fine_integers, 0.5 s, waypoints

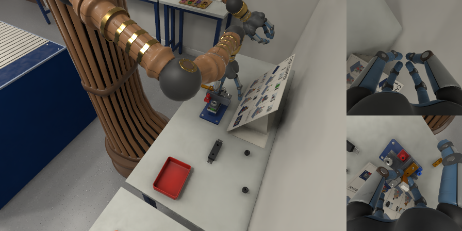R 536 42 148, -5 -1 -100, 9 100 -2, 14, tips 0 -16 178, 116 0 177, 0 17 178, -116 0 177. L 674 460 238, 75 27 -60, -11 95 29, 19, tips 0 19 179, 20 0 179, 0 -19 179, -19 0 179. Base. Camera 654 -721 845, -27 57 -78, 90 43 0
53559,4194,14753,-1472,-30921,248,1357,0,-1617,17798,11555,14,17685,36,1700,17834,-11551,-18,17681,67387,45951,23830,358,22490,3945,1926,0,1949,17895,2013,-17,17924,5,-1937,17901,-1935,-20,17927,0,0,0

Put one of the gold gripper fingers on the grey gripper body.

53625,4256,14209,-1472,-30922,247,1417,0,-1720,17798,11516,15,17701,43,1801,17832,-11557,-18,17675,67396,45943,23829,360,22491,3948,1927,0,2028,17882,1987,70,17922,6,-1980,17918,-1942,-18,17924,-7,-3,0
